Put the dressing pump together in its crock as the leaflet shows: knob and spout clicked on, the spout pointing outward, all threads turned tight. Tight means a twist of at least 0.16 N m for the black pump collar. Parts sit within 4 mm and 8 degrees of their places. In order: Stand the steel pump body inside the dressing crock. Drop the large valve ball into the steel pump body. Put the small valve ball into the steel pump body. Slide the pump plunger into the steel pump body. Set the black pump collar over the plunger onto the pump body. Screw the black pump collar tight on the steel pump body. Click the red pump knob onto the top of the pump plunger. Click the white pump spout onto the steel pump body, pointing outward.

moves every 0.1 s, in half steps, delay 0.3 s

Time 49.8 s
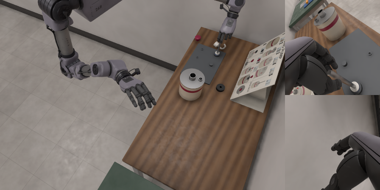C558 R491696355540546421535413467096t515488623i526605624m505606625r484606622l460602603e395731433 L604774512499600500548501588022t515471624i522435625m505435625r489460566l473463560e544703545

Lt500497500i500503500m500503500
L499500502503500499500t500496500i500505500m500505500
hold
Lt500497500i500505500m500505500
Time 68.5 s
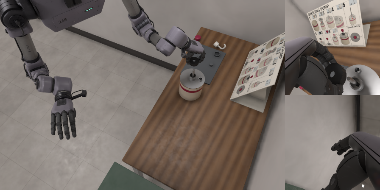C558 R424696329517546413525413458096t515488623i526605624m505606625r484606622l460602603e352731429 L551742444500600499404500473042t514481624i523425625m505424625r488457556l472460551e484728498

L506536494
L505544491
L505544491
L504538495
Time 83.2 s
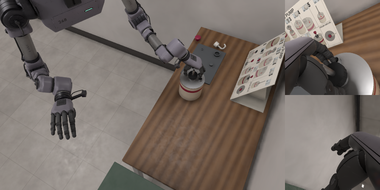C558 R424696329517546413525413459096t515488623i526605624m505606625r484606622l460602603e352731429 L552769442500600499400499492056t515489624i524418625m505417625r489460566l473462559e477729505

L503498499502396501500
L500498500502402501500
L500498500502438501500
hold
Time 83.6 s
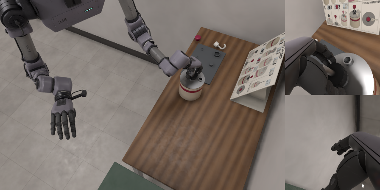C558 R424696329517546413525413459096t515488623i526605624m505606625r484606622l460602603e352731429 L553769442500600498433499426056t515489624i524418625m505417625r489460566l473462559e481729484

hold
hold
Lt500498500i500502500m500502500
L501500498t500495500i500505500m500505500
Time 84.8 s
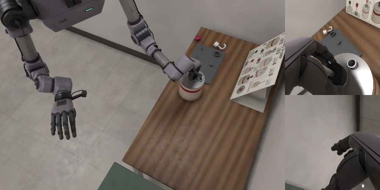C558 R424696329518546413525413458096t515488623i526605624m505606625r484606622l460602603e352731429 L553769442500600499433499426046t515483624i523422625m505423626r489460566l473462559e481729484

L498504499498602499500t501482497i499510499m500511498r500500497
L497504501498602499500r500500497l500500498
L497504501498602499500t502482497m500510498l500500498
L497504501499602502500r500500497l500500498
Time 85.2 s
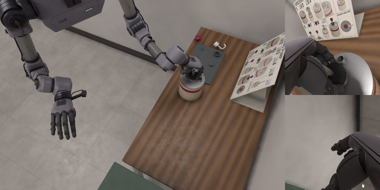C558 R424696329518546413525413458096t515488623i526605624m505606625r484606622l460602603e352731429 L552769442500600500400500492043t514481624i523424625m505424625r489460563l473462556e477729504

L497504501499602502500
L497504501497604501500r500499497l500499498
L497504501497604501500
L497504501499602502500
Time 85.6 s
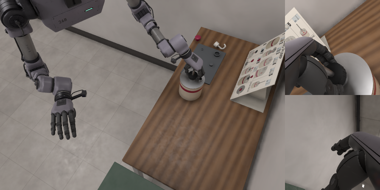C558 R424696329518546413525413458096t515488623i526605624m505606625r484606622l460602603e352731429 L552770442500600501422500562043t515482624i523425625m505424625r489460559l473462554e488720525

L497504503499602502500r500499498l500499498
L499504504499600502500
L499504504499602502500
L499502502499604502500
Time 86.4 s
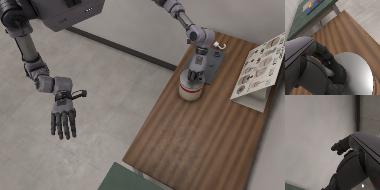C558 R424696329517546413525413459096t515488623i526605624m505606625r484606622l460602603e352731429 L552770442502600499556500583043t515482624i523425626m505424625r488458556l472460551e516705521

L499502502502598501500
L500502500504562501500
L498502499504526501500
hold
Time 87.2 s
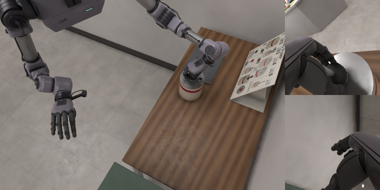C558 R424696329517546413525413458096t515488623i526605624m505606625r484606622l460602603e352731429 L552770442501600499599499513043t516482624i523425626m505425625r488458556l472460551e516712492

L500496500501492503500t501500500r500501500
L500498500500458500500i500498500m500499500
L499500502500422500500t500499500m500499500
L499500504500402500500t500502500i500497500m500497500
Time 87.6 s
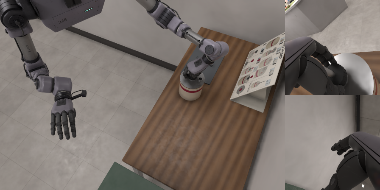C558 R424696329517546413525413458096t515488623i526605624m505606625r484606622l460602603e352731429 L552769442500600499599500516046t515485624i523424626m505424626r488458556l472460551e516711493

L497500501497398501500t500505500i501494500m500494500r500501503l500501502
L499500497497398501500t500504500i500495500m500494500r500501505l500501504
L498500499497398501500m500497500r500501505l500501505
L499500497498398499500r500501506l500501505
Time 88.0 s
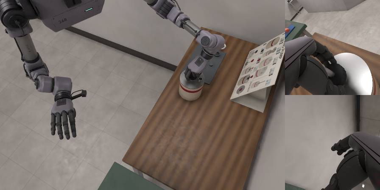C558 R424696329518546413525413458096t515488623i526605624m505606625r484606622l460602603e352731429 L552769443501600501570499572052t516487625i523420626m505420626r488458556l472461551e516707515

L497498497496398499500r500501505l500501504
L497498497496400499500r500500504l500501503
L499500497496400499500r500500502
L499500496498398499500l500500501
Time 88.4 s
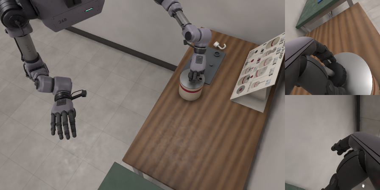C558 R424696329518546413525413458096t515488623i526605624m505606625r484606622l460602603e352731429 L552769442500600501502499600057t516489624i524418626m505417626r489460564l473462557e511703532

L499500496498394499500
L501500496501398498500
L503500499501396498500
L501500498501396498500
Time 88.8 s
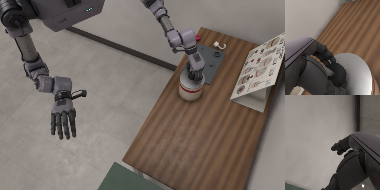C558 R424696329517546413525413458096t515488623i526605624m505606625r484606622l460602603e352731429 L552769442499600499435500576057t516489624i524418626m505417626r489460566l473463559e494715530

L501500498503396499500
L501500498503398499500
L503498499503396499500
L503500499502396501500
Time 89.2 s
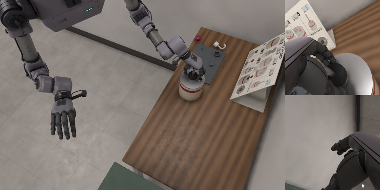C558 R424696329517546413525413459096t515488623i526605624m505606625r484606622l460602603e352731429 L552769442499600498401499511057t516489624i524418626m505417626r489460566l473463559e479727511

L503500499502396501500
L503498499504398501500
L500498500504404501500
L500498500502438501500
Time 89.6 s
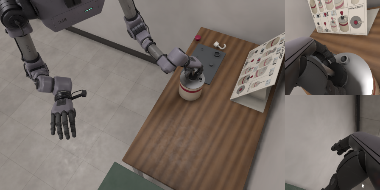C558 R424696329517546413525413459096t515488623i526605624m505606625r484606622l460602603e352731429 L552769442500600498420499440057t516489624i524418626m505417626r489460566l473463559e478730489

L499498502502476501500
hold
hold
L501500498t499498500i500501500m500502500
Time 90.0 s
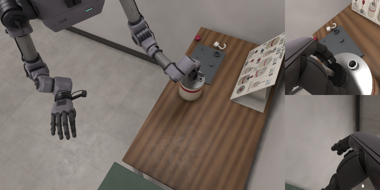C558 R424696329517546413525413459096t515488623i526605624m505606625r484606622l460602603e352731429 L553769442500600499454499411057t516489624i524418626m505417626r489460566l473463559e484727479

Lt499495500i500505500m500505500
L500502500m500506500
Lt500496500i500505500m500506500
L500500500500506500500t500496500i499505500m500506500
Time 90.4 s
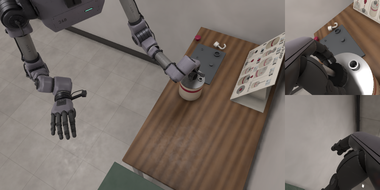C558 R424696329517546413525413458096t515488623i526605624m505606625r484606622l460602603e352731429 L553769442500600499454499411053t515487625i524419626m505419626r489460566l473463559e484727478

L500500500500542500500t500496500i499506500m500501500
L499502497500580500500t501500500i500501500m500502499
L496504499500598500500t501493499i500503499m500505498
L496506499501602498500t501486498i500507499m500509498r500500497l500500498
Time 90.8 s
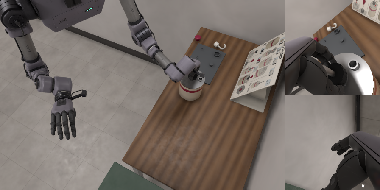C558 R424696329518546413525413459096t515488623i526605624m505606625r484606622l460602603e352731429 L553769442500600499444499417045t515484625i523425626m505424626r489460566l473463559e483728481

L498504499499604497500t500481496i499510498m500510497
L497502501498604499500r500500497l500500497
L497504501498604499500t501481496i499510498m500511497r500500497
L497504501498604499500l500500498
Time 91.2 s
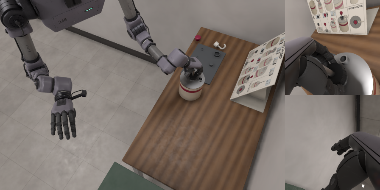C558 R424696329518546413525413458096t515488623i526605624m505606625r484606622l460602603e352731429 L552770442500600500403500475043t515482624i523425625m505425625r489460563l473462558e476730499

L497504501498602499500r500500497l500500498
L497504501499604502500
L497504503499604502500m500510498r500499497l500499498
L497504503497602501500
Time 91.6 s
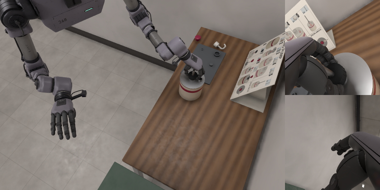C558 R424696329518546413525413458096t515488623i526605624m505606625r484606622l460602603e352731429 L552770442501600500412501548042t515482624i523426625m505425625r489460560l473462555e484723521

L497504503497602501500r500499498l500499498
L499504504499602502500
L499502504499600502500r500499499l500499498
L501502504499602502500
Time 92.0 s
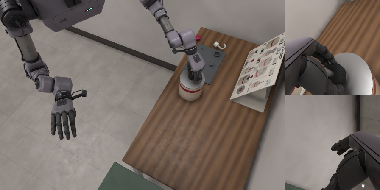C558 R424696329518546413525413458096t515488623i526605624m505606625r484606622l460602603e352731429 L552770442501600500469500595042t514482624i523426625m505425625r488459557l473461553e503708533

L501504503499602502500
L501504503500604500500
L499502502500602500500
L499504502502604501500
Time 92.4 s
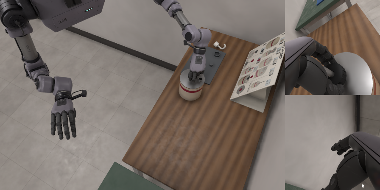C558 R424696329517546413525413459096t515488623i526605624m505606625r484606622l460602603e352731429 L552770442501600500542500591042t515482624i523426625m505425625r488458556l472461551e515704525

L502504501504602501500
L500502500504598501500
L500502500502564501500
hold
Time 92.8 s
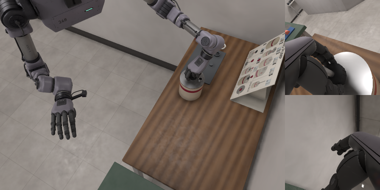C558 R424696329517546413525413459096t515488623i526605624m505606625r484606622l460602603e352731429 L552770443501600498592500539042t515482624i523426625m505425625r488458556l472461551e516710502

L498502499502504501500
hold
L498502499502500501500t499486497i500507499m500507498r500499499l500499500
L498498499t500495500i500502500m500503500r500499500
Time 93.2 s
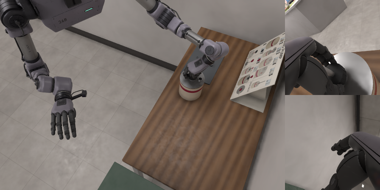C558 R424696329517546413525413458096t515488623i526605624m505606625r484606622l460602603e352731429 L552770443500600499599500512042t515482624i523426625m505425625r488458556l472461551e516712492

L500496500t501500500i500499500m500499500r500501500l500501500
L500496500t501500500r500501501l500501500
L500496500500492500500i500499500m500499500
L500498500500456500500t499500500i500499500m500499500
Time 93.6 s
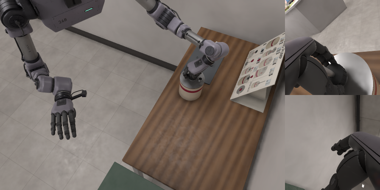C558 R424696329517546413525413458096t515488623i526605624m505606625r484606622l460602603e352731429 L552770443500600499599500512044t515484624i523425625m505425626r488457556l472460551e516712492

L499500502500414500500t500502500i500497500m500497500
L499500504500394500500t500505500i501493500m500494500r500501502l500501502
L497500501497390501500r500501505l500501505
L497500497497388501500t500502500i500496500r500501505
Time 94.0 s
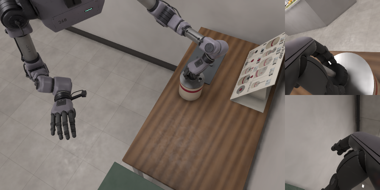C558 R424696328518546413525413459096t515488623i526605624m505606625r484606622l460602603e352731429 L552770442501600500591499542048t515485624i523423625m505423626r488458557l472461551e517710502

L498500499497386501500r500501506l500501505
L498500499497390501500l500501504
L497500497496396499500i500501500r500500503
L497500495496398499500r500500502
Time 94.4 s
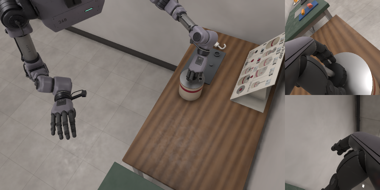C558 R424696329518546413525413458096t515488623i526605624m505606625r484606622l460602603e352731429 L552770443500600501532499595057t516489624i524417625m505418625r489460562l473462556e514703527

L497500495496396499500
L499500496499392497500
L501500498501390498500
L501500498501388498500
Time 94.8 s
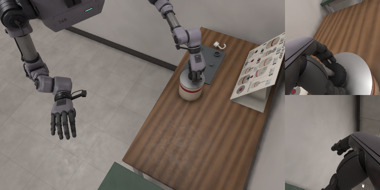C558 R424696329518546413525413458096t515488623i526605624m505606625r484606622l460602603e352731429 L552770442499600500459500591056t516489624i524418625m505418625r489460566l473463559e501709533

L503500499501388498500
L501500498501388498500
L501500496503388499500
L503500499503388499500
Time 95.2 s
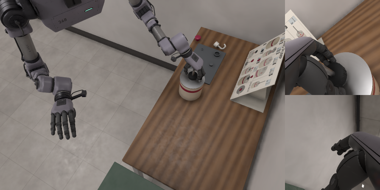C558 R424696329517546413525413458096t515488623i526605624m505606625r484606622l460602603e352731429 L552770442499600499406499533056t516489624i524418625m505418625r489460566l473463559e482725518

L503498499502390501500
L500498500504420501500
L501498498504462499500
hold
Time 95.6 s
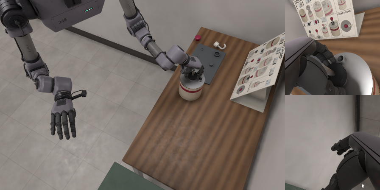C558 R424696329517546413525413459096t515488623i526605624m505606625r484606622l460602603e352731429 L552770442500600498411499455056t516489624i524418625m505418625r489460566l473463559e477730494

hold
Lt499499500i500501500m500501500
L498500499t499496500i500504500m500504500
L497502501t500495500i500505500m500505500
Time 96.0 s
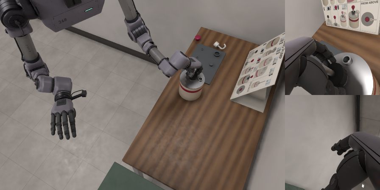C558 R424696329517546413525413458096t515488623i526605624m505606625r484606622l460602603e352731429 L552769442500600500419500441056t516489624i524418625m505418625r489460566l473463559e478730489

Lt500495500i500505500m500505500
L500502500500502500500t500496500i500505500m500505500
L500500500500528500500t500496500i500499500m500505500
L498502499500564500500t500498500i500501500m500502500
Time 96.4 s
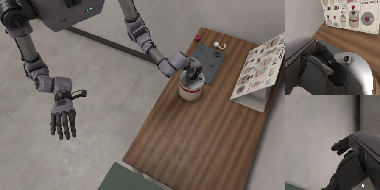C558 R424696329517546413525413458096t515488623i526605624m505606625r484606622l460602603e352731429 L552770442500600500419500441047t515484624i523422625m505422626r489460566l473463559e478730489

L497506501500586500500t501482496i499509498m500509497r500500498l500499499
L497510501500594500500t503467490i499518496m500517494r500500497l500500497
L497512501498596499500t504459485i498521495m500521492r500500497
L496510501497594501500m500520493r500500497l500500498
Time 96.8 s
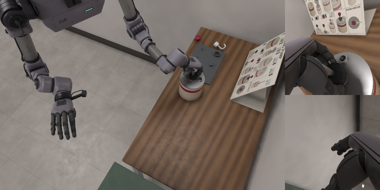C558 R424696329518546413525413458096t515488623i526605624m505606625r484606622l460602603e352731429 L552770442500600500403500476044t515482624i523424625m505424626r489460566l473463559e476730499

L495510503499594502500t504459485i498521495m500521493r500500497l500500498
L497510501499594502500r500500497l500500498
L497510503499594502500t505459485r500500497l500500498
L497510503499594502500
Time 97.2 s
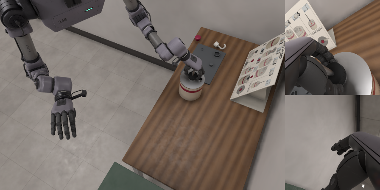C558 R424696329518546413525413458096t515488623i526605624m505606625r484606622l460602603e352731429 L552771442500600500410500544041t514481624i523425625m505425625r489460562l473462556e482724520

L497510503499594502500t507459485r500499497l500499498
L497510503499594502500
L499508504497582501500
L497508503497566501500i498519495r500499499l500499499
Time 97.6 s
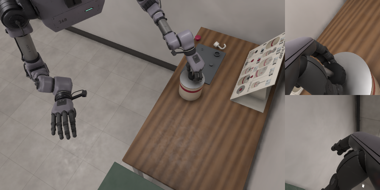C558 R424696329518546413525413458096t515488623i526605624m505606625r484606622l460602603e352731429 L552771442501600500459500591041t513481624i523426625m505425625r489460558l473462554e499711532

L497508501499556502500
L497508501501554503500
L497508501501552503500r500499499l500499499
L497510501499552502500
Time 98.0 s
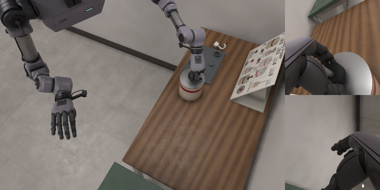C558 R424696329517546413525413458096t515488623i526605624m505606625r484606622l460602603e352731429 L552771442501600499509500600041t514481624i523426625m505425625r488458556l473461552e511703531

L497508501499554502500
L497508501499554502500
L497508501502552501500
L497508501502552501500
